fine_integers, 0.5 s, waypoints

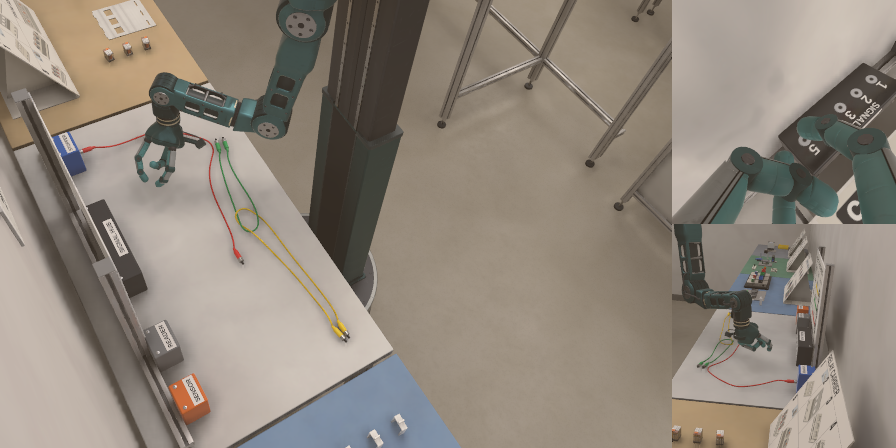R 423 -138 930, 57 46 -68, 54 41 73, 32, tips 0 29 106, 19 11 153, -19 11 153. Base. Camera 649 864 2256, -36 -41 -84, -84 53 10
42265,-13758,92967,11463,23395,10248,3217,0,2947,10627,1900,1097,15302,-1883,1087,15282,0,0,0

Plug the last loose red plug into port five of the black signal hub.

36131,3736,92721,4180,27324,12309,3188,0,2943,10629,1981,1113,15286,-1950,1137,15355,-7,0,-2
